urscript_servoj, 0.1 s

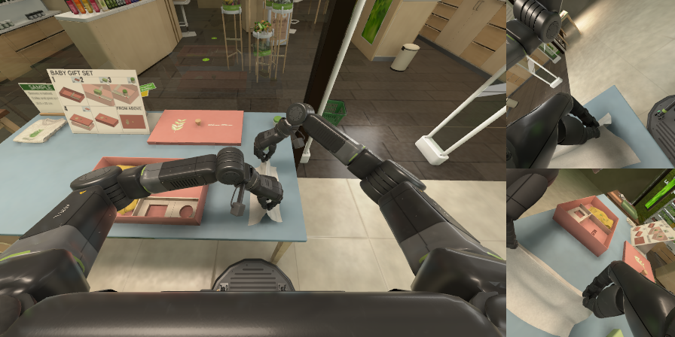R joints 61 22 -59 73 87 -74 -53, 510 -44 101, 0 0 -100, -3 100 0, 0, tips 14 39 125, 21 50 125, 5 50 125, -13 47 122, -28 49 109. L joints 60 26 -79 115 67 -61 -5, 310 -49 98, -1 1 -100, -2 100 1, 0, tips 16 -38 126, 22 -50 126, 8 -51 127, -12 -47 122, -28 -49 109. Torso joints 330. Base. Head 0 52. Camera 75 0 616, 60 0 -80, 0 -100 0
servoj([1.0573, 0.3903, -1.0232, 1.2749, 1.5128, -1.2972, -0.9288]) # right
rq_move(255) # right
set_thumb([0.014, 0.039, 0.125]) # right
set_index([0.021, 0.050, 0.125]) # right
set_middle([0.005, 0.050, 0.125]) # right
set_ring([-0.013, 0.047, 0.122]) # right
set_little([-0.028, 0.049, 0.109]) # right
servoj([1.0485, 0.4625, -1.3838, 2.0117, 1.1645, -1.0725, -0.0853]) # left
rq_move(255) # left
set_thumb([0.016, -0.038, 0.126]) # left
set_index([0.022, -0.050, 0.126]) # left
set_middle([0.008, -0.051, 0.127]) # left
set_ring([-0.012, -0.047, 0.122]) # left
set_little([-0.028, -0.049, 0.109]) # left
set_torso([0.330])
set_base([0.000, 0.000, 0.0000])
set_head([-0.0016, 0.9086])

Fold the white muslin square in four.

servoj([1.0790, 0.3994, -1.0113, 1.2857, 1.5184, -1.3159, -0.9002]) # right
set_thumb([0.019, 0.071, 0.109]) # right
set_index([0.019, 0.031, 0.117]) # right
set_middle([0.005, 0.043, 0.121]) # right
set_little([-0.028, 0.050, 0.109]) # right
servoj([1.0786, 0.4563, -1.3641, 2.0160, 1.2041, -1.0965, -0.0865]) # left
set_thumb([0.019, -0.077, 0.108]) # left
set_index([0.019, -0.032, 0.118]) # left
set_middle([0.005, -0.039, 0.121]) # left
set_ring([-0.012, -0.048, 0.122]) # left
